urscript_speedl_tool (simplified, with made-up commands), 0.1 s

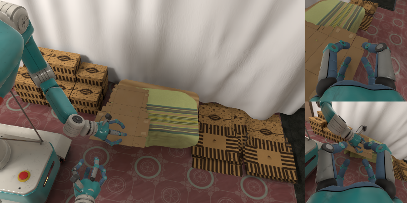R -148 870 402, 0 19 98, 89 44 -8, 55, tips 0 -36 123, 32 0 123, 0 32 123, -32 0 123. L -65 1000 617, 83 52 19, 53 -65 -55, 43, tips 0 28 123, 28 0 123, 0 -28 123, -28 0 123. Camera 1263, 6 78 63, 100 -7 0

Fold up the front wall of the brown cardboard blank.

right: speedl(in_tool([-0.114, 0.064, 0.156, -0.48, 0.11, 0.35]), a=5)
right: rq_move(156)
right: set_thumb([0.000, 0.066, -0.012])
right: set_index([-0.064, 0.000, -0.014])
right: set_middle([0.000, -0.064, -0.014])
right: set_ring([0.064, 0.000, -0.014])
left: speedl(in_tool([0.099, -0.077, 0.015, -0.24, -0.46, 0.44]), a=5)
left: rq_move(169)
left: set_thumb([0.000, 0.000, 0.000])
left: set_index([0.000, 0.000, 0.000])
left: set_middle([0.000, 0.000, 0.000])
left: set_ring([0.000, 0.000, 0.000])
